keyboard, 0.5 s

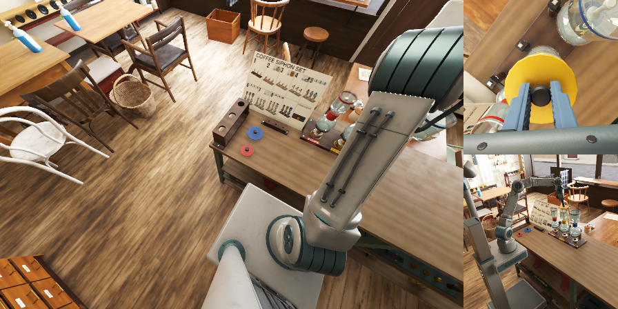R 594 380 428, 19 98 6, 24 1 -97, 21. Base. Camera 1521, 0 89 45, 100 0 0

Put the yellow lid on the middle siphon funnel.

> f13 s1 x21
